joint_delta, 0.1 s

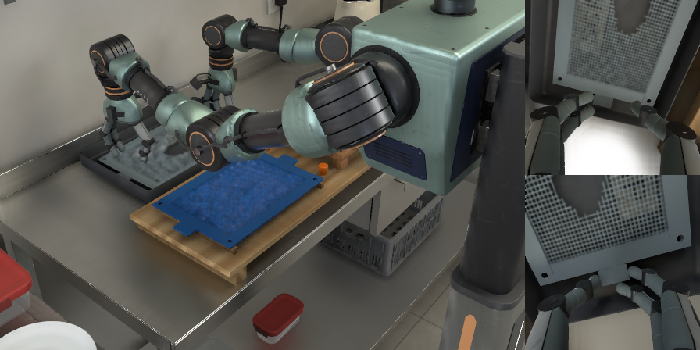R joints 65 -11 24 -2 -87 21, 685 -105 921, 2 6 -100, 98 -19 0, 28, tips 0 -24 145, 12 30 147, -12 12 144. L joints 54 -3 54 1 -107 16, 666 195 972, 2 -5 -100, -97 -22 -1, 52, tips 0 35 145, 12 -34 146, -12 -34 147. Torso joints 752. Base. Camera -363 910 1715, 56 -62 -55, -75 -66 -1

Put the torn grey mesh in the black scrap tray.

R500500501500500500507t500496500i500504500m500505501 L500500500500500500501t500500500i500500500m500500500 B500500500
